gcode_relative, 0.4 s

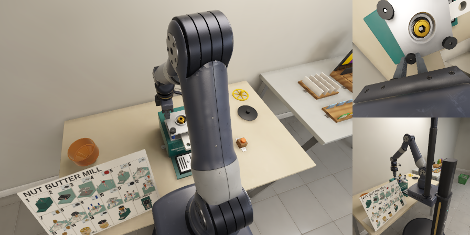R 503 24 221, -1 -1 -100, -99 14 1, 25. Base. Head -17 53. Camera 13 132 850, 58 -18 -80, -30 -96 0

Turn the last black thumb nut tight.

G91 G1 X0.2 Y-0.5 Z-0.3 A0.3 B-0.3 C-43.5 S15.2
